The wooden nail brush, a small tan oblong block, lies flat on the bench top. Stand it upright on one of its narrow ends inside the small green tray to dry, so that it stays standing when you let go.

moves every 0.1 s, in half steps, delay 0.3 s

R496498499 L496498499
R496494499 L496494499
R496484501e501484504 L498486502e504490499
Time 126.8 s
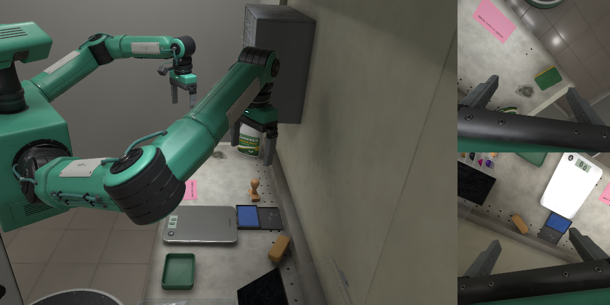C528 R518602440500600499437500578110e471578365 L463619557499600500437499578110e380577595

R496472501e501472504 L498474502e504476499
R496462501e502462502 L496462501e504466499
R496454499e501456504 L494452499e504460499
R496444499e501450506 L496444499e503454496
R496448501e503452507 L498450500e505456497
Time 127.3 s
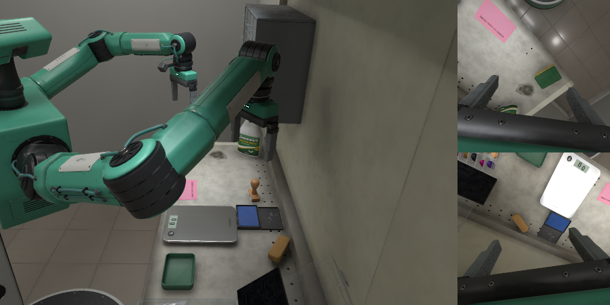C528 R518597440500600499437500578110e471573366 L463614557499600500437499578110e380572595

R498452502e503454505 L498454500e505458497
R498456500e501456504 L496456501e504460499
R496458499e502458502 L496460501e502462498
R496458501e502458502 L496460499e504462499
R496456501e503456505 L496456499e504460499
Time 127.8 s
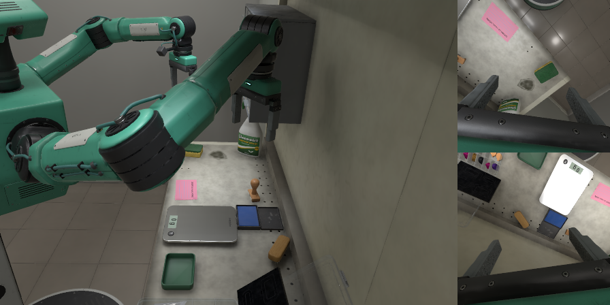C528 R518585440500600499437500578110e471563366 L463602556499600500437499578110e380562594

R496454499e501454504 L496454501e504460499
R496456499e501456504 L496456501e504460499
R496456501e503456505 L498456500e505460497
R496456501e503456505 L498456500e505460497
R496456499e501456504 L496458501e504462499
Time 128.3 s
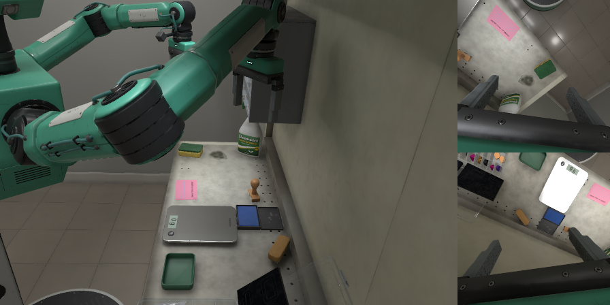C528 R518574440500600499437500578110e471551366 L463590557499600500438499578110e380551595

R496458499e501458504 L496460501e502464498
R496462501e503460505 L496462499e504466499
R496470501e504464501 L496470499e504468501
R496482499e504476501 L496482499e504478501
L496494501
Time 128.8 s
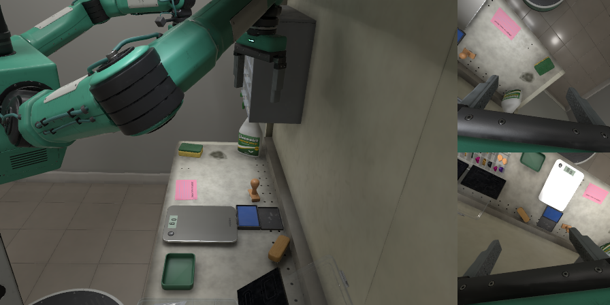C528 R518562440500600499437500578110e471538366 L463578557499600500437499578110e380537595

hold
R498496502
hold
hold
R494502499500504500460
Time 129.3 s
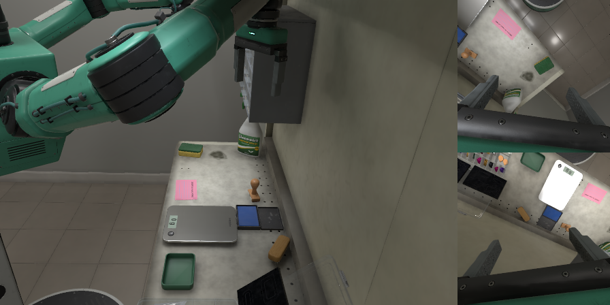C528 R518560440500600499437500578110e471535365 L463577557499600500437499578110e380535595

R496508499502510502460e508514499
R498520498503520505460e513530496
R503532494507530507472e514542492
R505546493509542508500e515560486
R506554491508552510500e515570484
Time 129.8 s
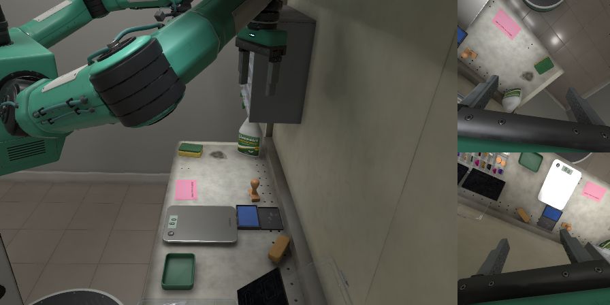C528 R518561440499600500442499581072e471537365 L463576557499600500437499578110e380534595

R504564489510558512500e508568481
R504570489512560512500e498564477
R506572487512562512500e491562474
R508572487512562514500
R508572487512562514500
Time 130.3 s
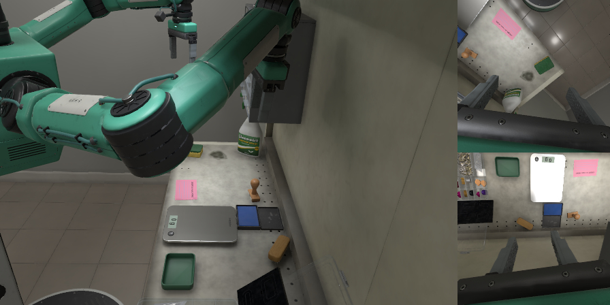C528 R521579438492599512489487599054e474557359 L463576556499600500437499578110e380534595

R509574485512562512500
R509576485512562512500
R511576486512562512500
R511574486512562512500
R511574486510562512500
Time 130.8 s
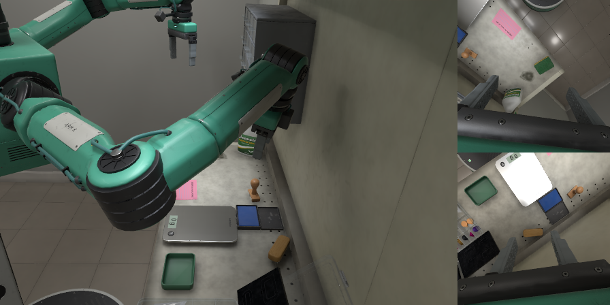C528 R524599434491595529548479585054e468573351 L463576557499600500437499578110e380535595

R512576488510562512500
R512576488512562512500e469518478
R513574486512562512500e471512480
R513574486512562512500e473514483
R512572488512562512500e478504486
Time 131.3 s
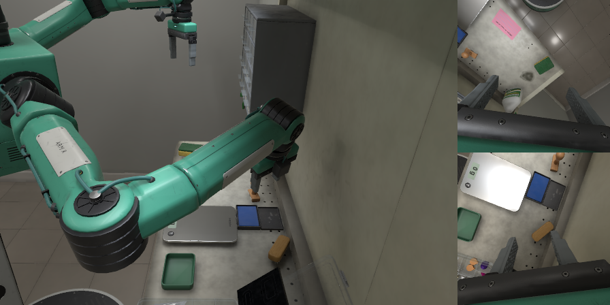C528 R528621430500591542589480542054e459583345 L463576557499600500437499578110e380535595

R514572488512562512500e482502489
R514570490510562512500e489494492
R516570491510562512500e500484498
R516574493510556510500e511474504
R515578495509546508500e524472513
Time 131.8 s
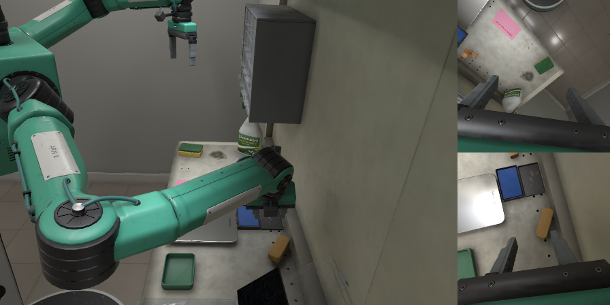C528 R533639427514587547599490489054e454585341 L463576556499600500437499578110e380534595

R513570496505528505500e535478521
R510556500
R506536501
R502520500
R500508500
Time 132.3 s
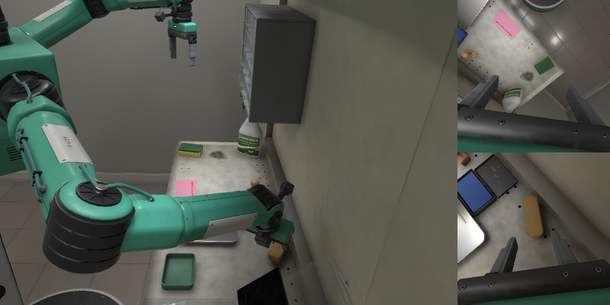C528 R538661426525586545587500451054e458579344 L463576557499600500437499578110e380535595

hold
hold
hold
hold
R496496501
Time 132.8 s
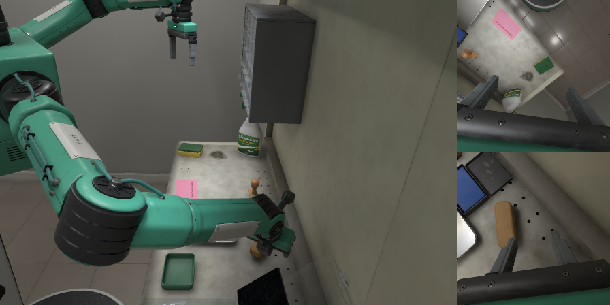C528 R539665426525585545587500451054e460578345 L463576556499600500438499578110e380534595

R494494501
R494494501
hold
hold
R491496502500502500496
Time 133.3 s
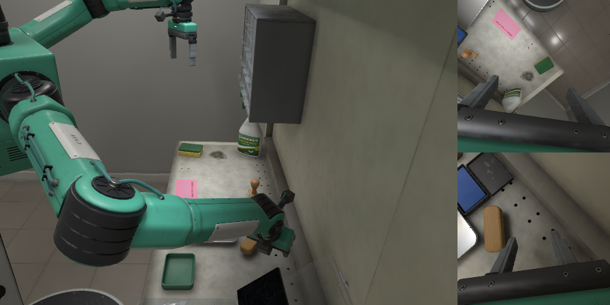C528 R538664427525586545587500451054e460578345 L463576557499600500437499578110e380534595

R483494505
R468492508
R453492512
R443490514502502498500
R436490519
R437496523502504498500
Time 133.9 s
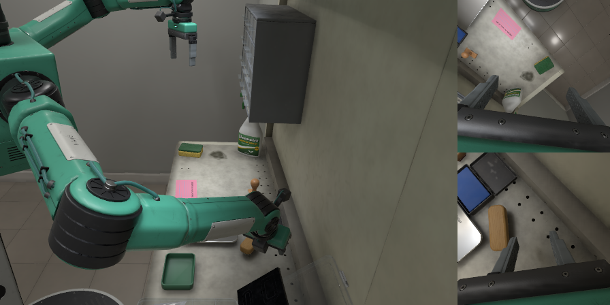C528 R535664428526586545587500451050e458579343 L463576557499600500438499578110e380534595

R446508529504506499500
R474530532
R502548533
R513548529
R512540523
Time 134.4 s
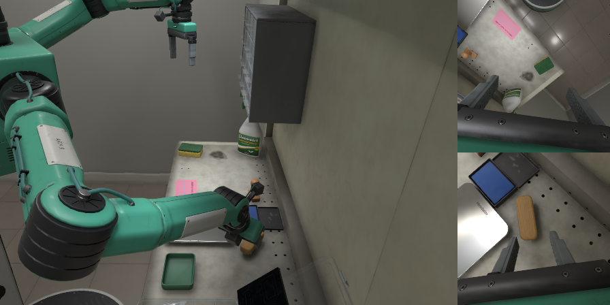C528 R520663433528584546585500448050e452579339 L463576556499600500437499578110e380534595

R507528516
R504518513
R501510508
R499506504
R500502502
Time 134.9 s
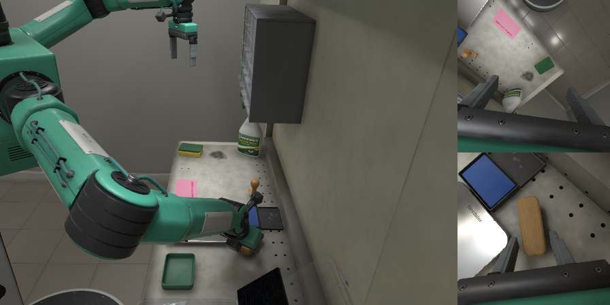C528 R522676440528584546585501447050e465578349 L463576557499600500438499578110e380534595

hold
hold
R496498499500500498482
hold
hold
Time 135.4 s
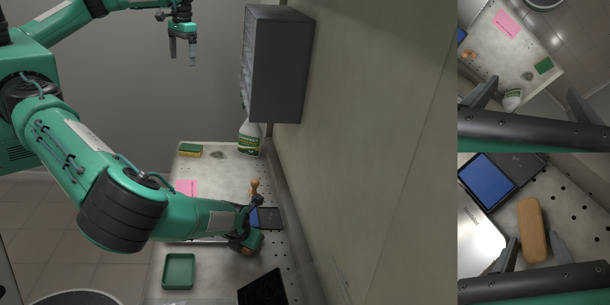C528 R523677441528584546585500447050e466578350 L463576557499600500437499578110e380534595

hold
hold
hold
hold
R498496500500500500496
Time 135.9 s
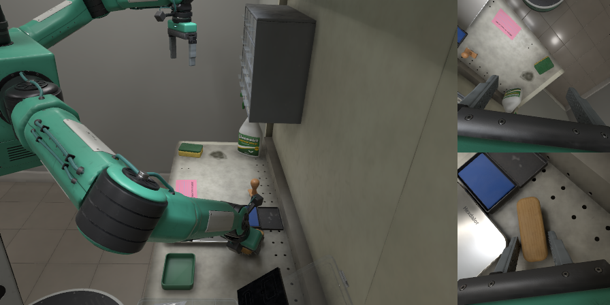C528 R523677441529584546585500447036e466578350 L463576557499600500437499578110e380534595

hold
hold
hold
R496486501
R494472501498502502500
R485458495492504509500
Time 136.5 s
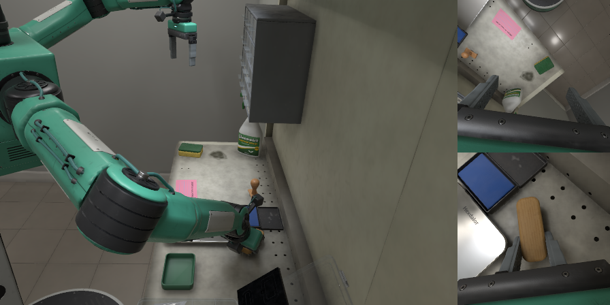C528 R523677441529584547585500447036e466578350 L463576557499600500438499578110e380534595

R477450490489508516500
R472454487484510523500
R468462486479512527500
R466470486478514529500
R464472483478514529500
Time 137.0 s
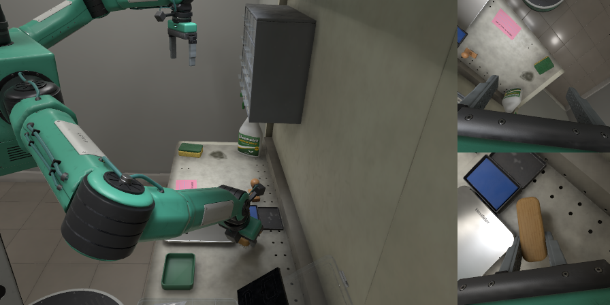C528 R519667439521590538582505443036e462578346 L463576556499600500437499578110e380534595

R461474481478512529500
R457476480478512531500
R455478480478514531500
R453480479478514529500
R453482479478514529500
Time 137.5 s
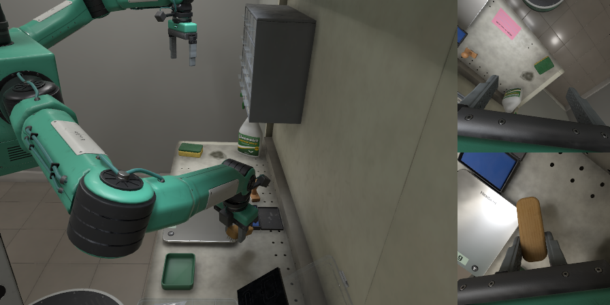C528 R509660434499599517572513432036e464577348 L463576557499600500438499578110e380534595

R451482479478514529500
R451484479478514529500
R451486479478512531500
R451488479478512531500
R453490479478514529500
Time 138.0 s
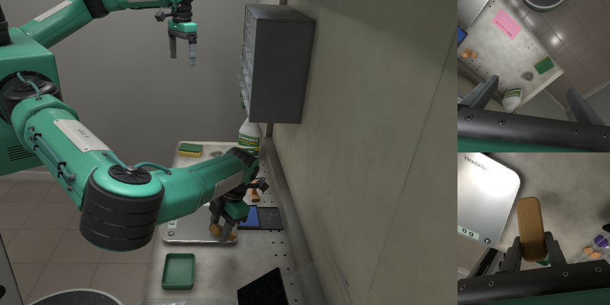C528 R499656428476597500560515421036e466576350 L463576557499600500437499578110e380534595

R455492480478514529500
R455494482478514529500
R456496484478512529500
R460496485478512529500
R464498485478514529500
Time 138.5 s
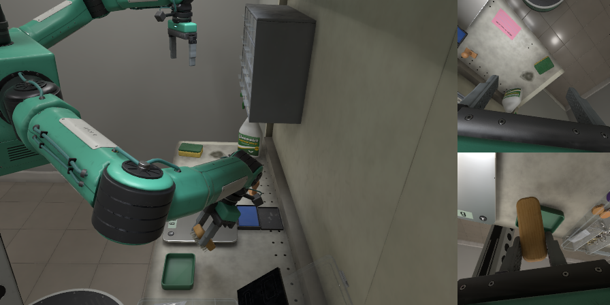C528 R487654422450585486545512412036e469576353 L463576557499600500437499578110e380534595

R466500486478514529500
R470504488481512527500
R473508491484510521500
R479512492489506514500
R487516496495502507500
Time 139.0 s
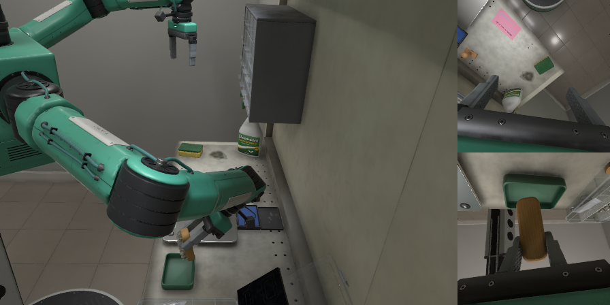C528 R476655418425563478531503405036e475577358 L463576557499600500437499578110e380534595

R492510499
hold
hold
hold
R498502500
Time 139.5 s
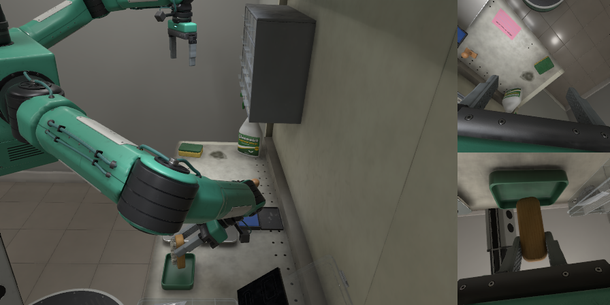C528 R474658417421556477528500404036e477578360 L463576557499600500437499578110e380534595

R498508500
R498510502
R496508501
R496508499500502498500
R498508500
R498508500
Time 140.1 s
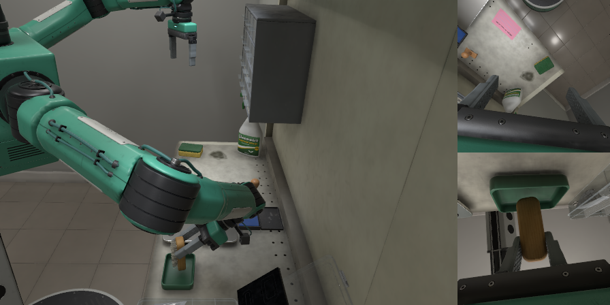C528 R474660417421556477528500404036e477579361 L463576557499600500437499578110e380534595

R498508502
R498510502
R498508500
R496506499
R496506499
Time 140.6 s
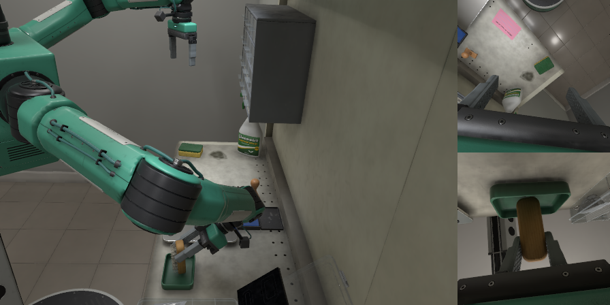C528 R474663417421557478527500404036e478579361 L463576556499600500438499578110e380534595

R496498499
hold
hold
hold
hold
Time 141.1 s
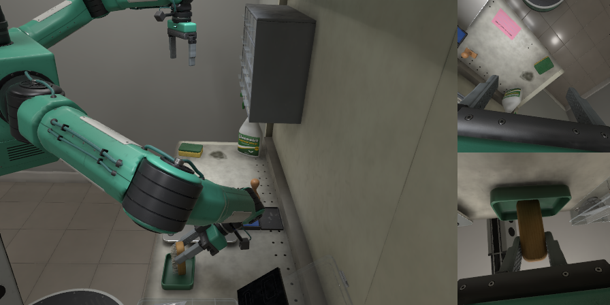C528 R474663417421557478527500404036e478580362 L463576557499600500437499578110e380534595

hold
R498498502500500500510
hold
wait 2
R496498499498500500519
hold
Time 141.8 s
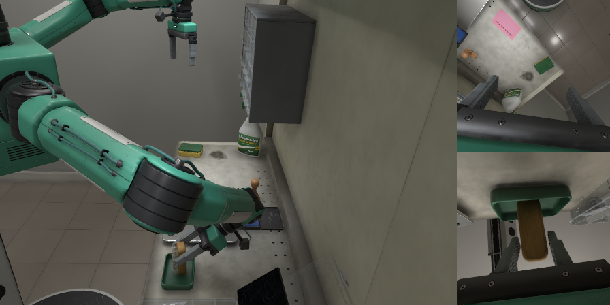C528 R474664417421557478527500404046e478580362 L463576557499600500437499578110e380534595

hold
hold
R502494502
R511484504
R527470509
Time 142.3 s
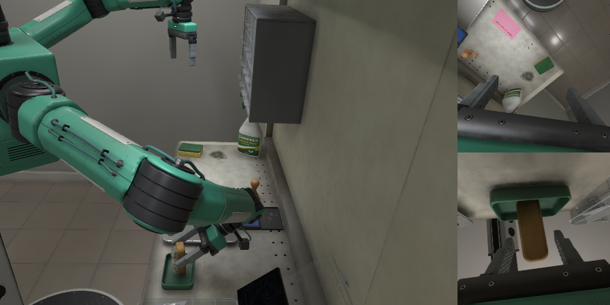C528 R474664417421556477527499404065e478580362 L463576557499600500437499578110e380534595

R544448514
R554428518
R552416516
R542422514
R527442509
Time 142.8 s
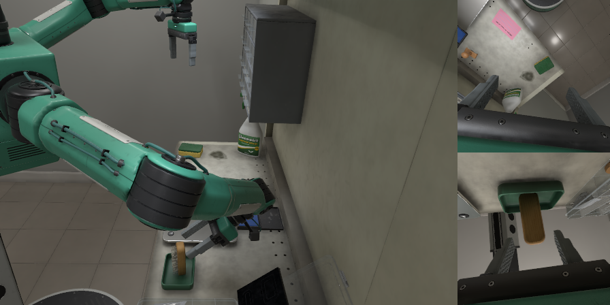C528 R482655419421557477527499404065e479579363 L463576557499600500437499578110e380534595

R513464504
R504482503
hold
hold
hold
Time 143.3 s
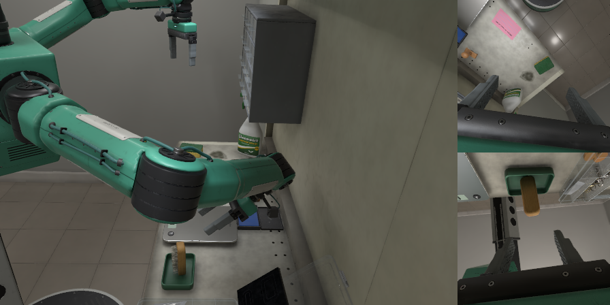C528 R491640422421557477527499404065e480576364 L463576557499600500437499578110e380534595

hold
hold
R496500499
hold
R496498499
hold
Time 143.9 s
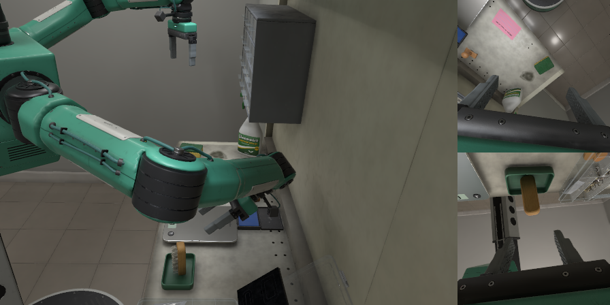C528 R491640422421556477527499404065e480576364 L463576557499600500437499578110e380534595

hold
hold
hold
hold
hold
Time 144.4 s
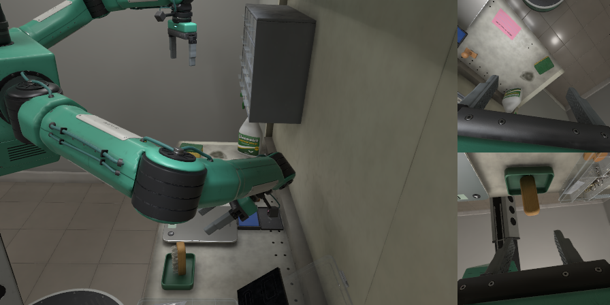C528 R491640422421556477527499404065e480577364 L463576557499600500437499578110e380534595

hold
hold
hold
hold
hold
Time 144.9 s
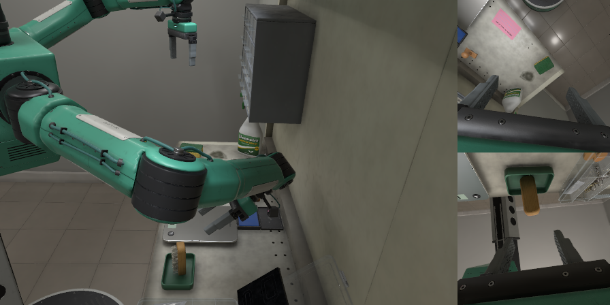C528 R491640422421556477527499404065e480577364 L463576557499600500437499578110e380534595

done
